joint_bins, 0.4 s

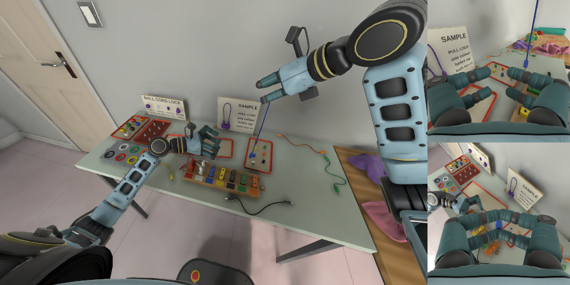R joints 74 24 -35 104 69 -95 107, 524 -33 330, 48 55 -69, 73 -68 -3, 0, tips 19 -3 109, 19 6 111, -19 5 110, -19 -6 110. L joints 9 29 -11 113 91 -48 38, 516 78 134, 48 -87 -11, -88 -48 0, 21, tips 19 18 109, 19 -18 109, -19 -19 109, -19 19 109. Torso joints 590. Base. Camera 131 19 514, 69 16 -71, 22 -97 0

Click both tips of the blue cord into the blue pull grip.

127 115 121 119 116 146 120 0 128 128 128 128 128 128 128 128 128 128 128 128 143 108 110 108 128 130 111 47 128 128 128 128 128 128 128 128 128 128 128 128 128 128 128 128
